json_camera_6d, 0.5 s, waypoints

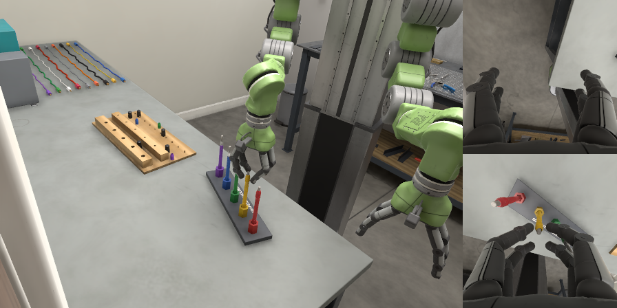R 52 51 891, -8 84 54, -86 -34 39, 19, tips 18 -17 147, 18 18 146, -18 17 146, -18 -17 146. L 339 183 677, -8 84 54, -76 -40 51, 126, tips 18 74 147, 18 -74 147, -18 -74 147, -18 74 147. Base. Camera 670, 8 -84 -54
{"right": {"position": [0.052, 0.051, 0.891], "rotation": [-0.506, 0.435, -0.745, -0.859, -0.335, 0.388], "gripper": 0.019, "thumb": [0.018, -0.017, 0.147], "index": [0.018, 0.018, 0.146], "middle": [-0.018, 0.017, 0.146], "ring": [-0.018, -0.017, 0.146]}, "left": {"position": [0.339, 0.183, 0.677], "rotation": [-0.649, 0.370, -0.665, -0.757, -0.405, 0.513], "gripper": 0.126, "thumb": [0.018, 0.074, 0.147], "index": [0.018, -0.074, 0.147], "middle": [-0.018, -0.074, 0.147], "ring": [-0.018, 0.074, 0.147]}, "base": [0.000, 0.000, 0.000]}

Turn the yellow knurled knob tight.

{"right": {"position": [0.049, 0.050, 0.893], "rotation": [-0.292, 0.504, -0.813, -0.953, -0.224, 0.203], "gripper": 0.000, "thumb": [0.018, -0.008, 0.145], "index": [0.018, 0.008, 0.144], "middle": [-0.018, 0.007, 0.144], "ring": [-0.018, -0.006, 0.144]}, "left": {"position": [0.339, 0.183, 0.677], "rotation": [-0.649, 0.370, -0.665, -0.757, -0.404, 0.514], "gripper": 0.126, "thumb": [0.018, 0.074, 0.147], "index": [0.018, -0.074, 0.147], "middle": [-0.018, -0.074, 0.147], "ring": [-0.018, 0.074, 0.147]}, "base": [0.000, 0.000, 0.000]}
